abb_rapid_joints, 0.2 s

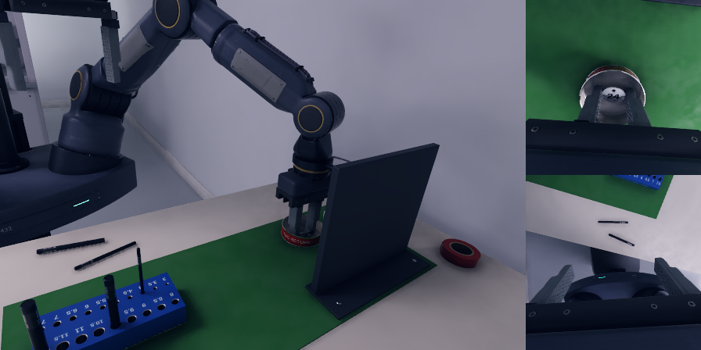R joints 92 -43 102 83 22 91 12, 377 -8 1133, 0 0 -100, 0 -100 0, 110. L joints -8 56 -25 60 1 64 -26, 620 257 867, 0 0 -100, -34 -94 0, 31. Torso joints 488. Camera 840 -217 1211, -51 75 -42, 81 59 7
T_ROB_R: MoveAbsJ [92.3,-42.6,102.1,82.9,21.8,91.1,11.7], vmax, fine, tool0;
T_ROB_R: g_MoveTo 110.0;
T_ROB_L: MoveAbsJ [-8.4,56.3,-24.9,60.3,0.8,63.5,-26.0], vmax, fine, tool0;
T_ROB_L: g_MoveTo 30.9;
Set_torso [487.8];

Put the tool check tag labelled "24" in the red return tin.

T_ROB_L: g_MoveTo 45.9;
